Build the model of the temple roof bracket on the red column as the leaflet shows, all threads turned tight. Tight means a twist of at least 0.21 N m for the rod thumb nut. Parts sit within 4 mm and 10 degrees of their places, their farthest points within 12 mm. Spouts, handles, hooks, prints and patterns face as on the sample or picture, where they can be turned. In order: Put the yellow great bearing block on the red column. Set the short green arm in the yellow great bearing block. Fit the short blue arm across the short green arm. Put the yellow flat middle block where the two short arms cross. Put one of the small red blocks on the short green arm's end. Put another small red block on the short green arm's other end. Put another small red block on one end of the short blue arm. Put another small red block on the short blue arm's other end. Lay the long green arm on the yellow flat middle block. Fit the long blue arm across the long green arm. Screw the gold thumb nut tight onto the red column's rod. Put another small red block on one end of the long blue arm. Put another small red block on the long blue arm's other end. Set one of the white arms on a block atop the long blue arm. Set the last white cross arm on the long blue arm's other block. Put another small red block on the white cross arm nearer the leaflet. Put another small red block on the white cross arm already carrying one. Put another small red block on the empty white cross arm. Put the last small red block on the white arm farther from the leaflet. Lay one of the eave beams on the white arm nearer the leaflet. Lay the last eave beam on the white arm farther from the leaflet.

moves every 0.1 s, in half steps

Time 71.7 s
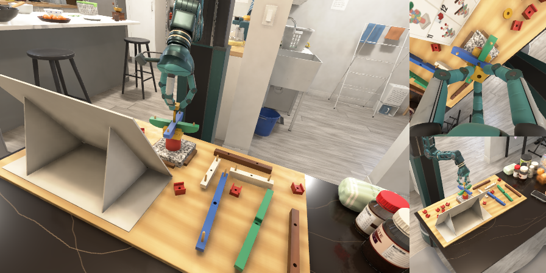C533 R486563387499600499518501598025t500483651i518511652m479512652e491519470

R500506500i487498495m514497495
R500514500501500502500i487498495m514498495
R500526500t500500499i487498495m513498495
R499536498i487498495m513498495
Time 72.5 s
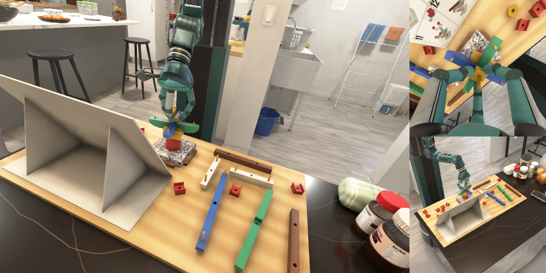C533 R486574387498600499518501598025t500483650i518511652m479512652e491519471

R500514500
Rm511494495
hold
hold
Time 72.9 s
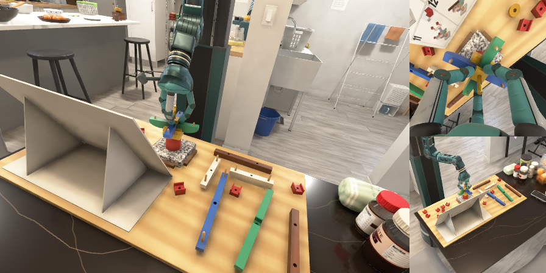C533 R486575387497600499518502598025t500484650i518511652m479512652e491519471

Rt500502499i493496497m507496497
Rt500501500i498499500m502499500
Rt500499500i501500500m499500500
Rt500498500i501501500m499501500
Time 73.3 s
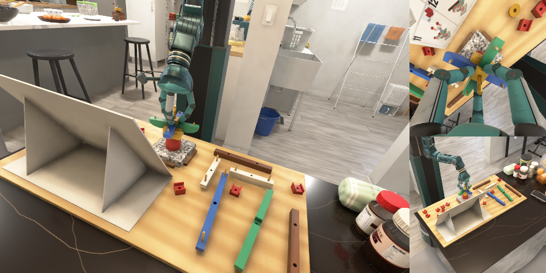C533 R486575387497600499518502598026t500483651i520511653m478513652e491519471

Rt500498500i501501499m498501500
Rt500497500i502501499m498501500
Rt500497500i503502500m496502501
hold
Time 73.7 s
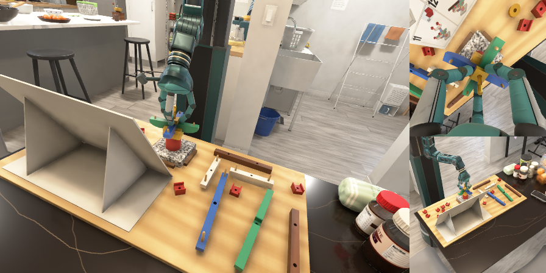C533 R486575387497600499518502598031t500480651i522513652m477513651e491519471

Ri501501500m495503501
hold
hold
Rm496502501
hold
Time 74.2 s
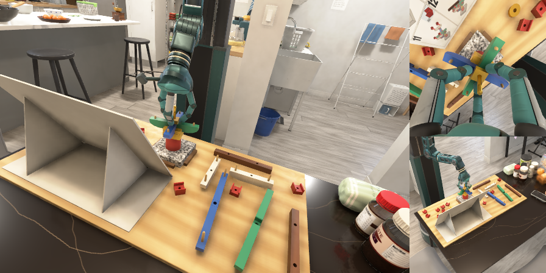C533 R486575387498600499518502598034t500479651i523513652m475514651e491519471

hold
hold
hold
R500476500t500494501i503501501m494504502
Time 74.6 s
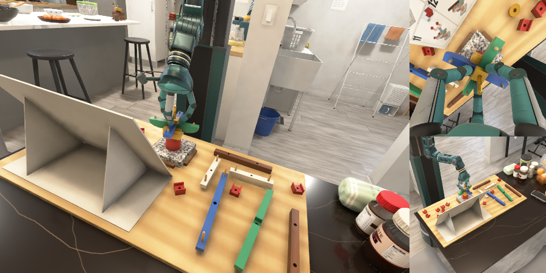C533 R486575387498600499518502598035t500479651i523513652m474515651e491519471

R500450500t500492501m493504502
R499418498499502498500t500493501m498501500
R492410506501506497500t500496501m503498500
R465436526502518499500i501501500m505497500
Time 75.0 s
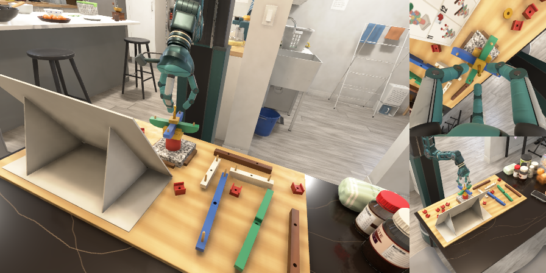C533 R486561387499600498520502598045t500471652i525515653m470517653e491519470

R437482545503528501500m504498500
R424534556500536500500
R426568555500536500500
R429588553500538500500
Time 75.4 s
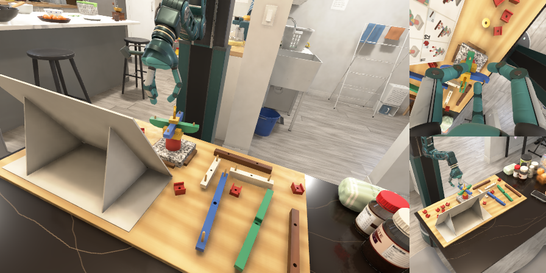C533 R472565397499600499541501591044t500470652i526515653m474515653e493518478

R432592549500538500500
R436592548500538500500
R440588543501534502500
R448578538501530502500
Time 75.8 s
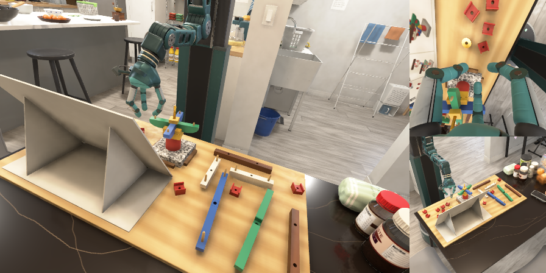C533 R459583407500600500563500578044t500470652i526515653m474515653e497518481

R458564531501524502500
R475550520500516500500
R487536509500508500500
R495518503
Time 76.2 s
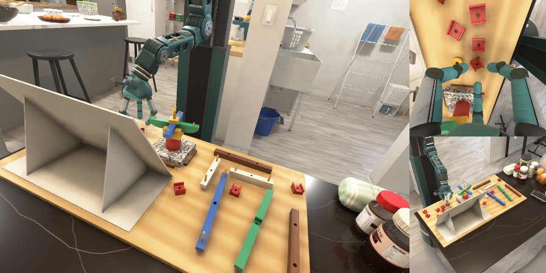C533 R453594412500600500572500569044t500470652i526515653m474515653e498518478

R498506501
hold
hold
R502518499498502501500
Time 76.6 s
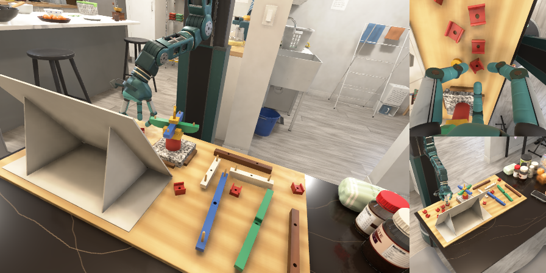C533 R453595412500600500572500569044t500470652i526515653m474515653e498518478

R502534499
R502540499
R499534498
R500526500
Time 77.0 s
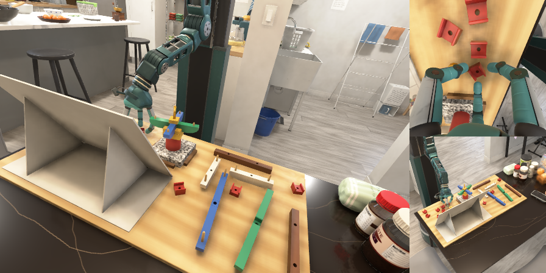C533 R453603412500600500573501568044t500470652i526515653m474515653e497518476

R500520500
R500514500
R500510500
hold
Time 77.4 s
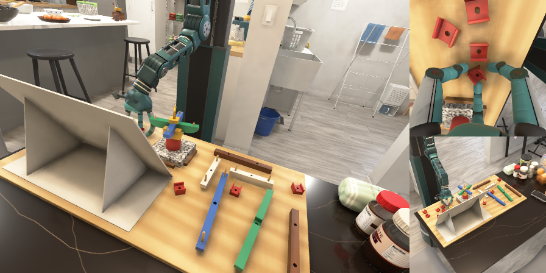C533 R453605411500600499573501568043t500470652i526515653m474515653e496518475

R500502500
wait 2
Rt500505500i496497500m505497500
hold
Rt500505500i495497500
Rt500505500i495497500m506497499
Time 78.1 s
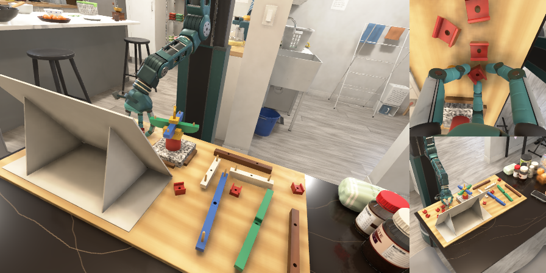C533 R453605411500600499573501568035t500475652i522513653m476514653e496518475

Rt500505500i495497500m506497499
hold
Rt500503499i496498498m505497498
Rt500506497i493496496m510494496
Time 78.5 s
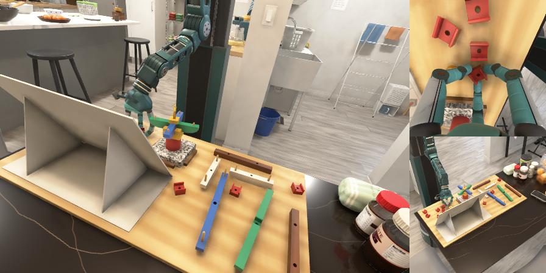C533 R453605411500600499573501568029t500478653i518511653m477513653e496518475

Rt500509496i490494495m514492494
Rt500509496
Rt500506497i497499499m509495496
Rt500507497i498499499m510494496
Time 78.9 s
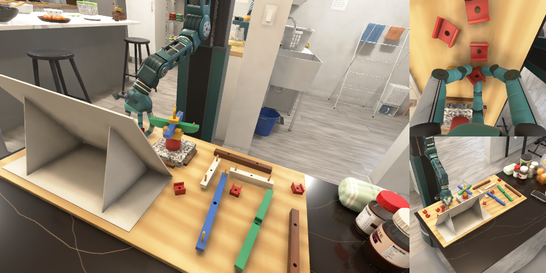C533 R453605411500600499573501568025t500478652i515509651m479512652e496518475

Ri499499499m508494496
Rt500507497m508494496
Rm508494496
R500488500m508494496
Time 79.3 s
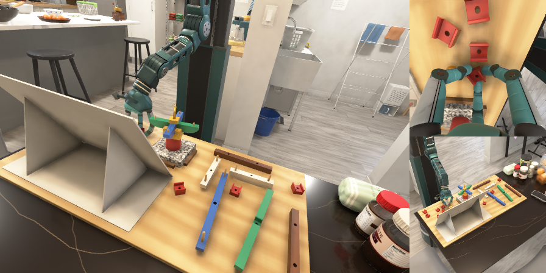C533 R453605411500600499573501568026t500478652i515509651m479512652e496518475

R500466500m508494496
R500438500m508494496
R502410499m508493496
R510392490500504500500m508493496
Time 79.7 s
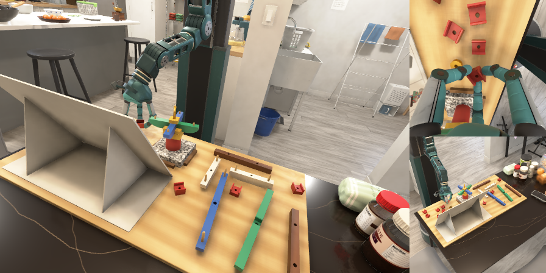C533 R453594412499600499573501568026t500478652i515509651m479512652e498518479

R520382477500510500500t500508497i497498499m510492496
R538394457497518499500t500509496i496497498m511491495
R557418435494528499500t500510496i495497498m511491495
R568444425493534497500m511491494
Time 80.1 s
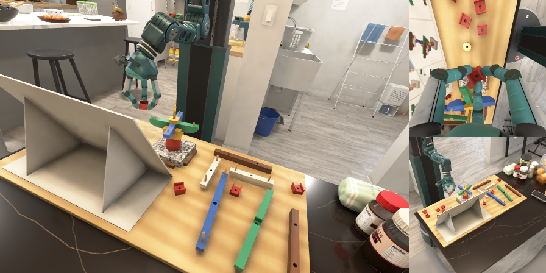C533 R461573404499600497581502559025t500478652i515509651m479512652e495518479

R564464427493536497500i496497498m511490494
R551484444494530499500m511490494
R531504464496518498500m511490494
R515514483499508498500t500509496i498498499m509491495
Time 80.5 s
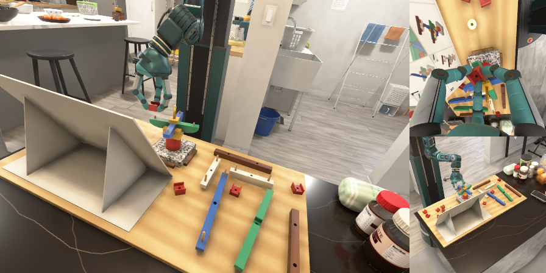C533 R471569392499600493591504542025t500478652i515509651m479512652e491519469

Rt500507497i501500501m507492496
Rm507492496
R500500500499500498500i500499500m508492496
R500500500m508492496
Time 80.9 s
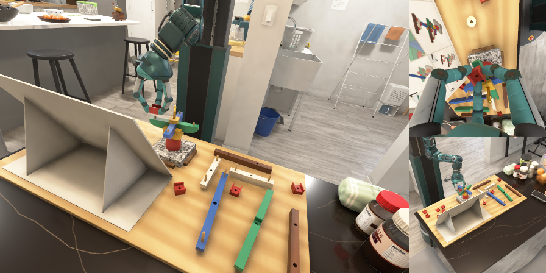C533 R472570391499600493591503540026t500478652i516509652m479512652e491519468

Rt500508497m508491496
Rm508491496
Rt500508496i499499499m508491495
Rt500509496i499499499m509491495
R500504500503502501500i499499499m509490495
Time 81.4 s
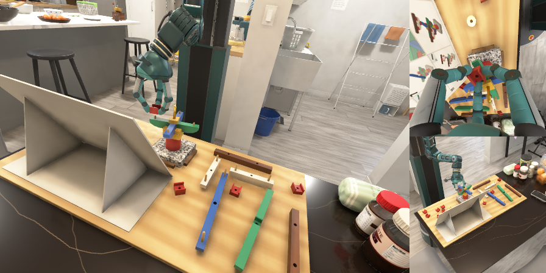C533 R472570391500600493591503540026t500479652i516509651m479512652e491519468

R500508500506504498500i499498499m509490495
R501512497506506498500i499498500m509490495
R499512498503504498500i499498500m510490495
R500510500i498498500m510489495
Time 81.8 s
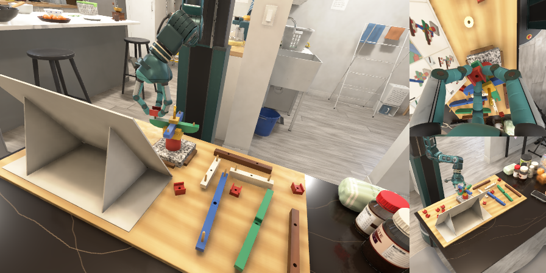C533 R472572391500600496593501538026t500479652i516509651m479512652e491519466

R501510502t499510496i498498499m510489494
R500510500499500498500i498498499m510489494
R497512499498500494500i498498499m510489494
R496514501499500491500t499509496i499498499m509489495
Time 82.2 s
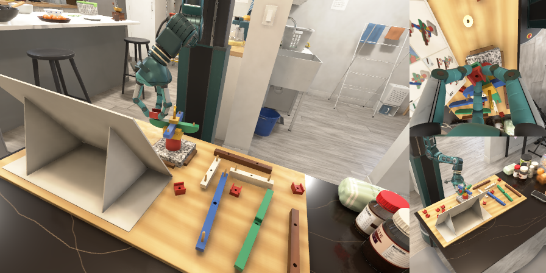C533 R472574391502600496593499538025t500478652i516509651m479512652e491519466

R497516502500500493500i499498499m509489495
R498516501499500496500t499510496i498498499m510488494
R501518502501500497500i498498499m510489495
R501518502i498498499m510489495
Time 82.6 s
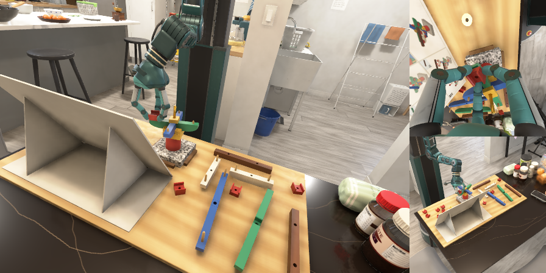C533 R471576391506600495593496538025t500478652i516509651m480512651e491519466

Ri498498499m509489495
R502510503i498498499m509489495
R504504502503500505500i498498499m509489495
R505500504503504508500i498498499m509489495
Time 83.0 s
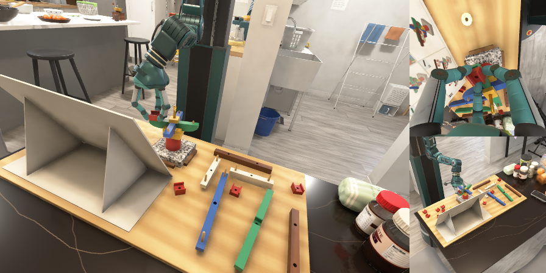C533 R471576391506600495593497538026t500478652i516509651m480512651e491519466

R507498507502512511500i498498499m509489495
R508498512503520508500i499498499m509489495
R506498513502522503500i499497499m509489495
R505500511501522502500i498497499m509489495
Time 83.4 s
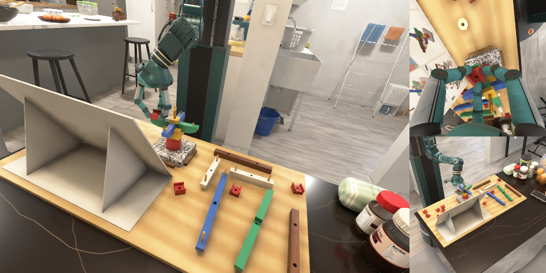C533 R472576393500600496596501527026t500478652i516509651m480512651e491519466

R505500511501522502500i498497499m509489495
R504500509500518500500i499497499m509489495
R502500506500510500500t499511495i499497499m509489495
Ri499497499m509489495
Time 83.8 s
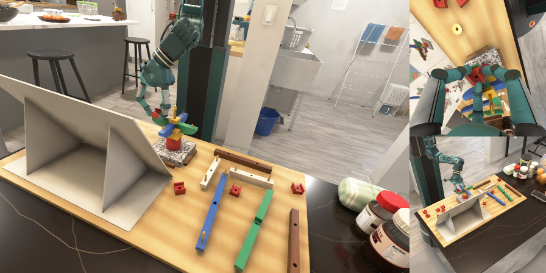C533 R473576395500600496599501515026t500478652i516509651m480512651e491519466

Ri499497499m509489495
Ri499497499m509489495
Rt500505498i499498500m505494498
Rt500499500i499500500m501500500
